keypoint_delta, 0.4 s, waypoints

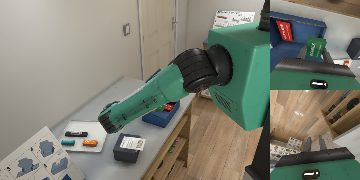R 576 712 1108, -12 92 36, -95 0 -31, 26. L 72 709 980, -25 96 14, -52 -1 -85, 53. Base. Camera 1649, -4 52 86, 100 7 0

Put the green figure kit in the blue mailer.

R500499498501501501501501501 L531534566506500508498499493 B500500500
